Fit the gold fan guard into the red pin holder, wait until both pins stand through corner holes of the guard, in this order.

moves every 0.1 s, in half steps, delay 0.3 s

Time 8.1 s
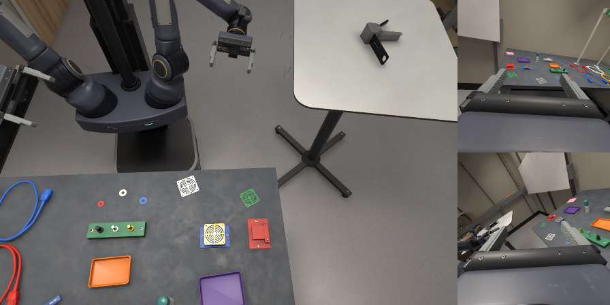C560 R385631363594507467467541415110e308610455 L502653416484507401402490515110e448604481

hold
R500494500 L500494500
R500480500e500482500 L500480500e500482500
R500464500e500464500 L500464500e500464500
R499450502e499454502 L500450500e499454502
R500446500e499456502 L500444500e493456505
R500448500e499456502 L499448502e496456502
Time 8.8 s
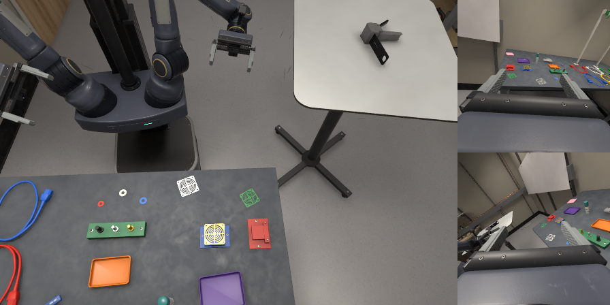C560 R385628363594507467467541415110e308609455 L502650416484507401402490515110e448603482

R500458500e500456500 L499458502e501458498
R500462500e501456498 L500464500e505456497
R499476502e501460498 L500476500e510460495
L500490500
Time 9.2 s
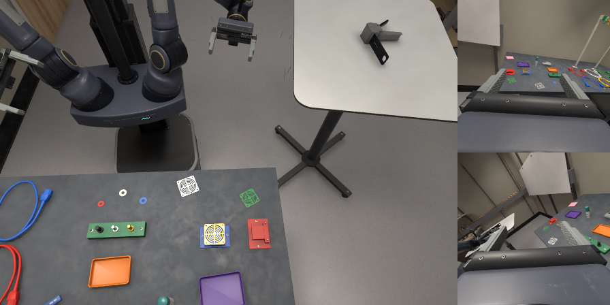C560 R385617363594507467467541415110e308600456 L502640416484507401402490515110e447593482

hold
hold
hold
hold
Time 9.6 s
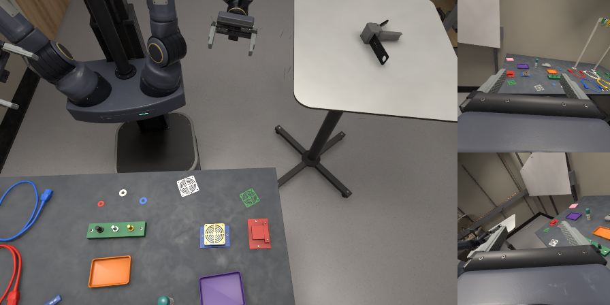C560 R385613363594507467467541415110e308593455 L502636416484507401402490515110e448586481

R500498500 L499504483504498498463
L497510463508494497500
L494518437514490496500
L491524421517486496500
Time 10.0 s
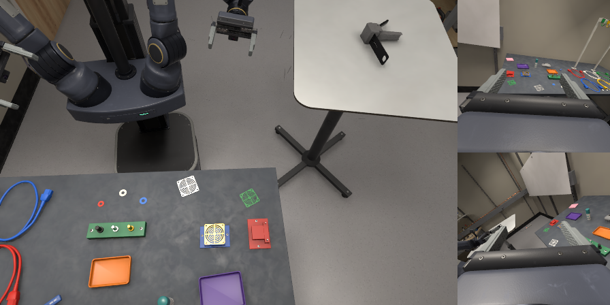C560 R385613363594507467467541415110e308593455 L502636415484507401402490515110e448586481

L492530406521484494500
L493534398524484494500
L492536396525484493500
L491536397523484491500
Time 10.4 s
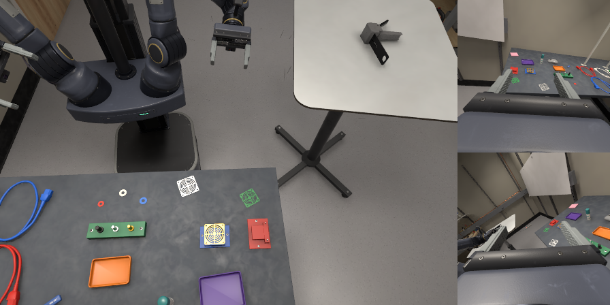C560 R385613363594507467467541415110e308593455 L501640401492518402401492507079e445586483

L490540396523484491500
L490540396522486493500
L490540399522488493500
L490540404522488493500
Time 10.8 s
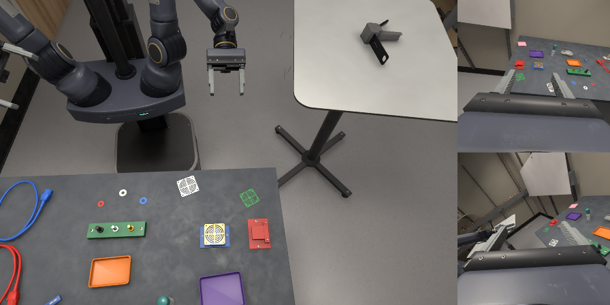C560 R385613363594507467467541415110e308593455 L499648379504534406400497495073e449586483

L494528434515492495500
L494516461508496497500
L497508479505498497500
L497508482504498498500
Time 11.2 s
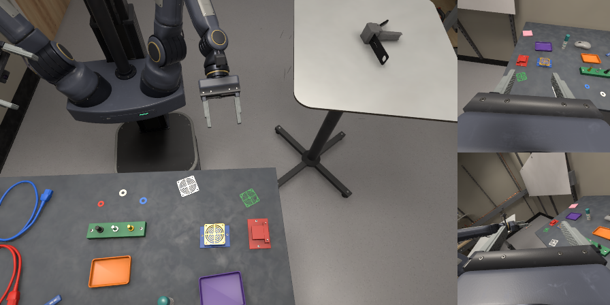C560 R385613363594507467467541415110e308593455 L497656359514548413401504487073e463586473

L499508480506498500500
L497510482506498500500
L497508482504498498500e507500477
L500504479503498497500e510502477
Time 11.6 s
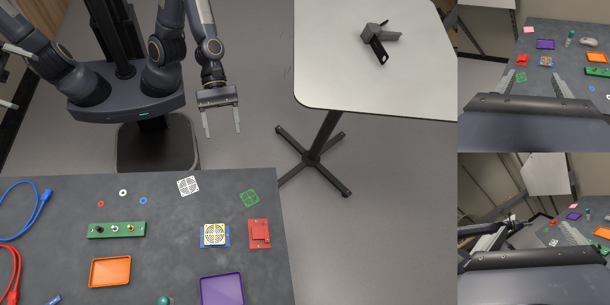C560 R385613363594507467467541415110e308593455 L497658354516551416401506485073e469586468

L503506479503496497500
L497512473506498500500
L492524451513498498500e588536462
L490542423520496496500e630564430
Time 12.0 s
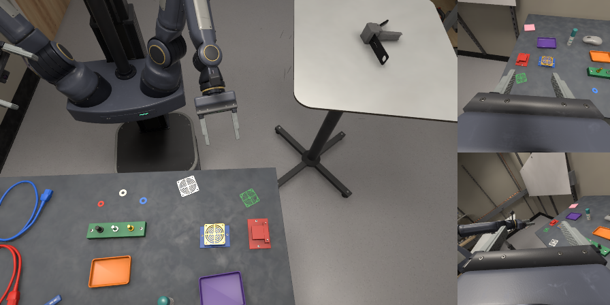C560 R385613363594507467467541415110e308593455 L497660350518554418402508484073e471587464

L494552410520496499500
L485556405517500499500
L485558408509504502500
L484562409502508507500
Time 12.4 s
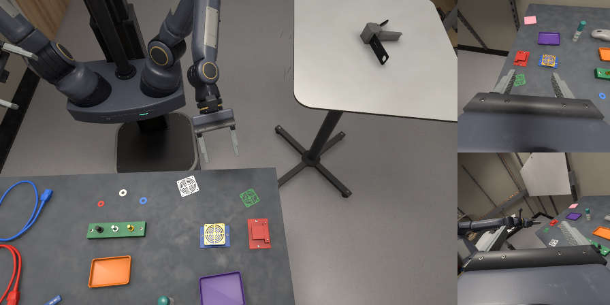C560 R385613363594507467467541415110e308593455 L495667338521561424402511482073e489594455

L484566415499512510500
R500498503 L484570420498514511500
L485570432497516513500
L487566444498514511500e525576450
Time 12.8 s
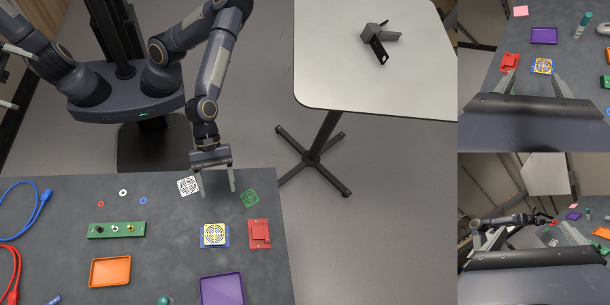C560 R385613362594507467467541415110e308593456 L492680318516567428401509486073e504611433

L493550462498508506500
L496534478
L497514492
L498504499
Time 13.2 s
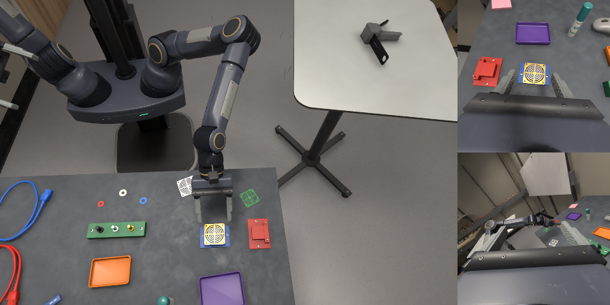C560 R385613362594507467467541415110e308593456 L490695304503568426400500496073e509627419

hold
hold
hold
hold
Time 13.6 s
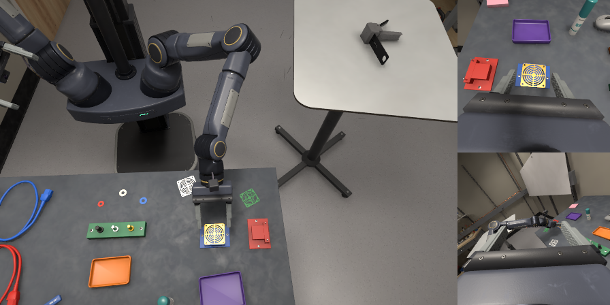C560 R385613363594507467467541415110e308593456 L489699302503567426400500496073e510631416

L499496502
L499494502
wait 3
L500508497
L499520492502502501500
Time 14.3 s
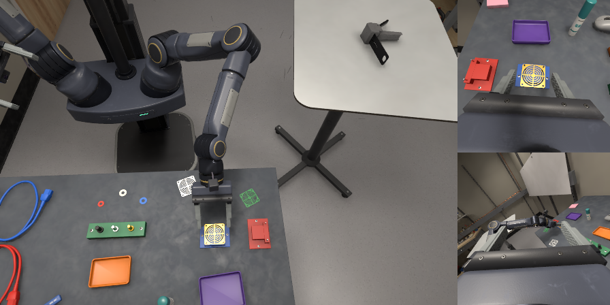C560 R385613362594507467467541415110e308593456 L489698302503567426400500496073e510631416

L499532492
L500534494
L500530497
L500520500
L499510502
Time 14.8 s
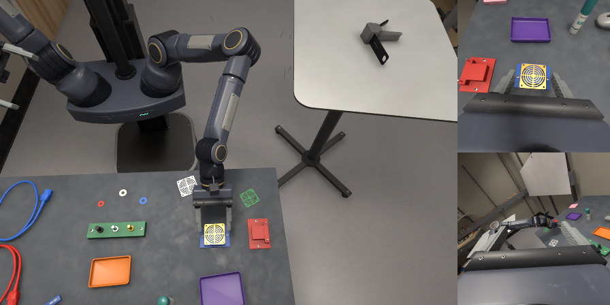C560 R385613362594507467467541415110e308593456 L489702301502568426400500497073e510634414

hold
hold
L500498503499500502460
L500498503499500502460
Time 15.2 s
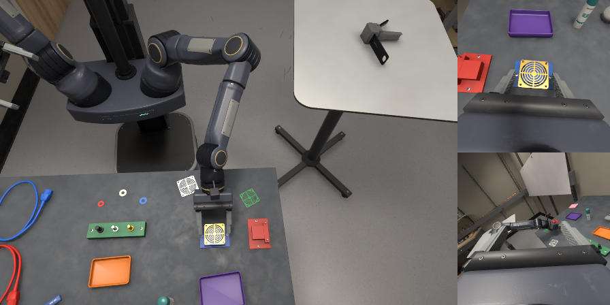C560 R385613362594507467467541415110e308593456 L489707300502567426400500497073e510636412

L500498503500500500460
hold
hold
L500498500500500500460
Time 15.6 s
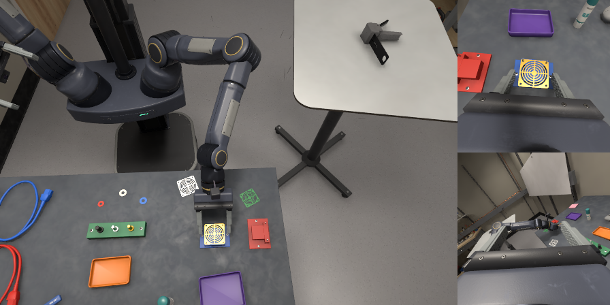C560 R385613363594507467467541415110e308593456 L489707300501567426400499497073e510636412

L500498500500500500490
L499492502500500500490
L499486502498500499490
L499478502
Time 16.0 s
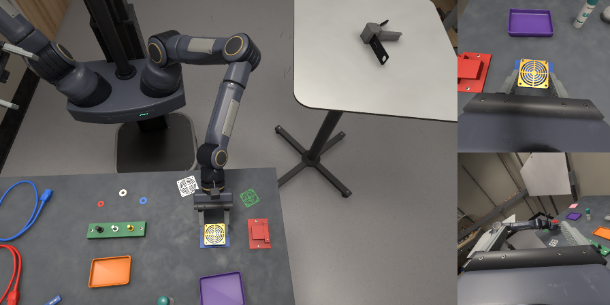C560 R385613363594507467467541415110e308593456 L489707300501567426400499497059e510636412

L499474502
L499468502
L499468502
L500478503
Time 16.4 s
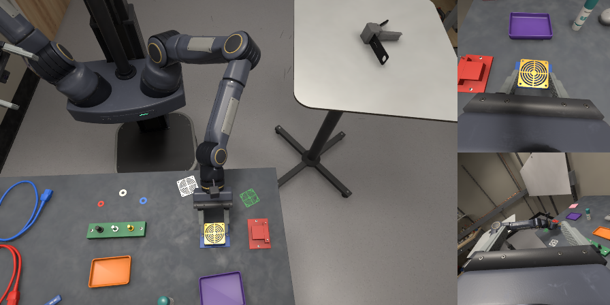C560 R385613362594507467467541415110e308593456 L489704300502567426400500497059e510635413

L502490501
hold
hold
L502496501500494500500
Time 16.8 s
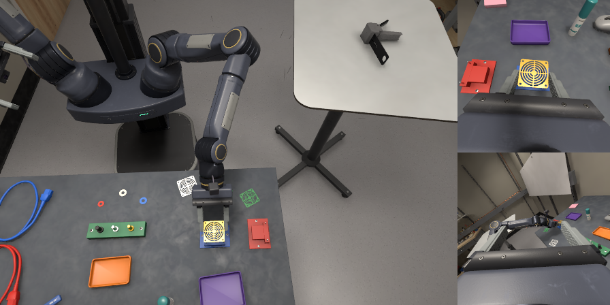C560 R385613363594507467467541415110e308593456 L489699301502567426400500497059e509632414

L507492501500486500500
L516488500500476500500
L521488500500470500500
L525486498500466500500
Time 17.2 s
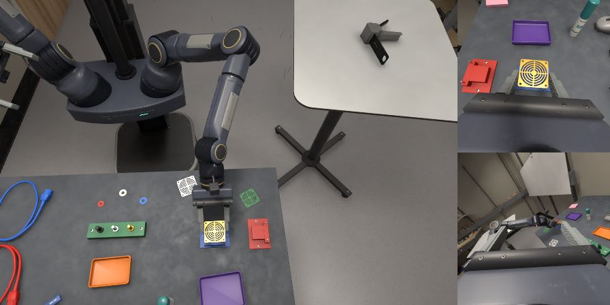C560 R385613362594507467467541415110e308593456 L490699300504567426400500495059e509632414

L528486498500462500500
L531488498500460500500
L530490499500460500500
L530492499500462500500
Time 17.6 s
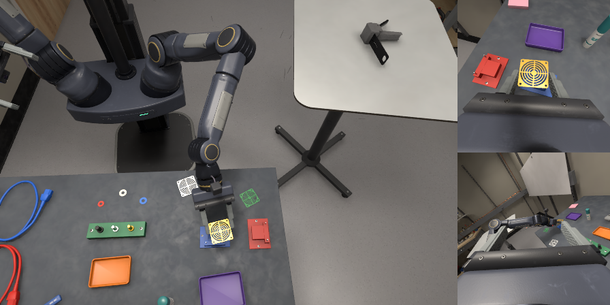C560 R385613362594507467467541415110e308593456 L494697300520567429404500473059e506629412

L528492501500462500500e482510471
L531494501500460500500
L530494502498460499500
L530494502500460497500
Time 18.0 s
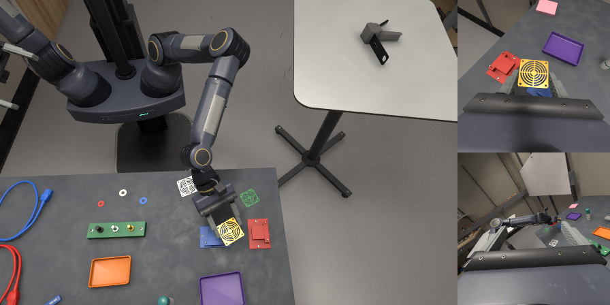C560 R385613362594507467467541415110e308593456 L501695299539568437415499447059e501628407

L530494502501462498500
L530498502500462500500
L529498504500462500500
L527500502500460500500
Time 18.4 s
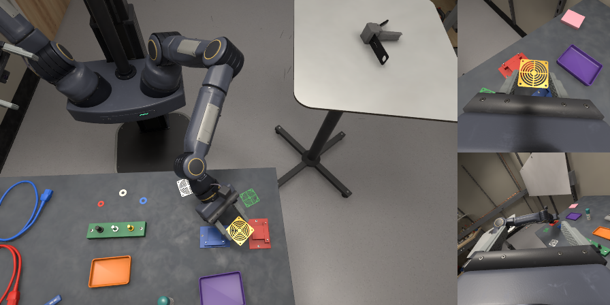C560 R385613362594507467467541415110e308593456 L507694299555567451434500425059e497630401

L526500504500460500500
L526504504500462500500
L526506504500462500500
L523510504498462499500
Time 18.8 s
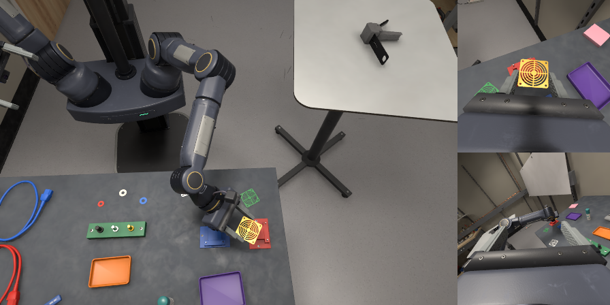C560 R385613362594507467467541415110e308593456 L513694299566568468457500410059e491635393

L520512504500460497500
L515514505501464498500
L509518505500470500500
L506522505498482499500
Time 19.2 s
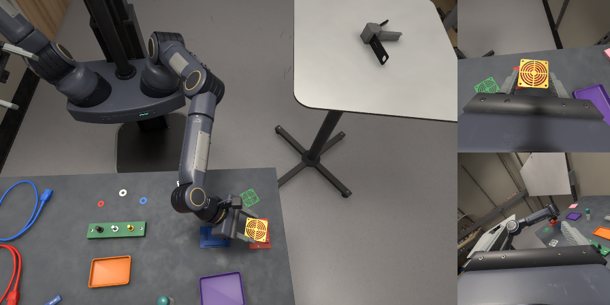C560 R385613362594507467467541415110e308593456 L519696300573568488484499401059e483643385

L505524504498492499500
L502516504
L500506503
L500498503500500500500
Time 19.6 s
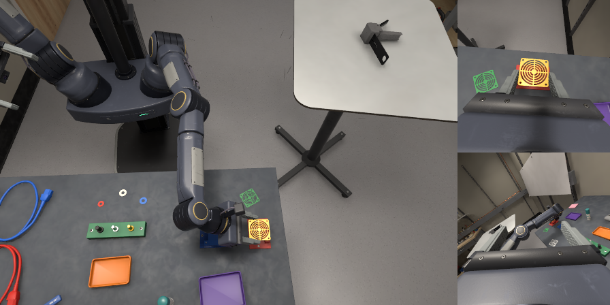C560 R385613362594507467467541415110e308593456 L520701300574568501502500400059e472655378

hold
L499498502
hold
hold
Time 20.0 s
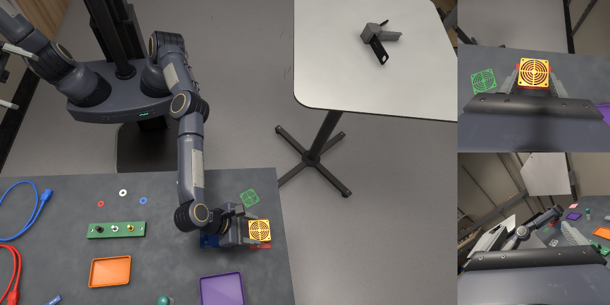C560 R385613363594507467467541415110e308593456 L521702300574567502503500400060e472657377

L497502503
L496506502
L497508503
L499508502
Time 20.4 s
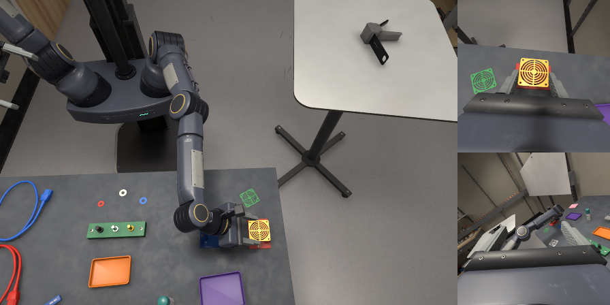C560 R385613362594507467467541415110e308593456 L520702300574568502503500400060e471657377

L500506503
L499506502
L500504503
L500508503
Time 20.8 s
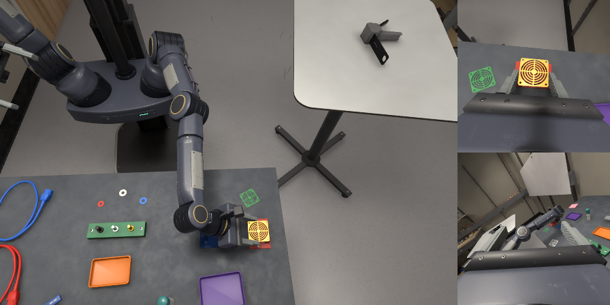C560 R385613362594507467467541415110e308593456 L520705300574568502503500400060e472658377

L500510503
L500510503
hold
hold
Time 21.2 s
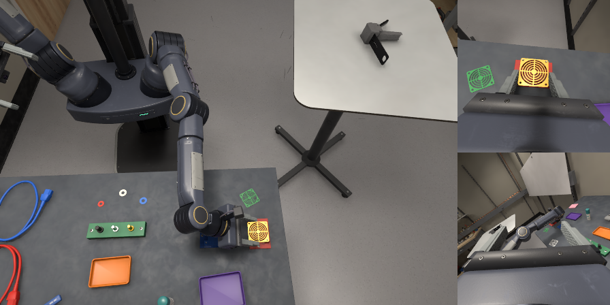C560 R385613362594507467467541415110e308593456 L520706300574568502503500400060e472658377

hold
hold
hold
L499502504
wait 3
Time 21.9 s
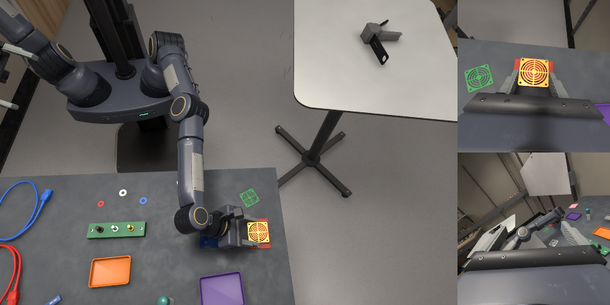C560 R385613362594507467467541415110e308593456 L520707300574567502503500400060e472659377

L500502503500500500514
hold
hold
hold
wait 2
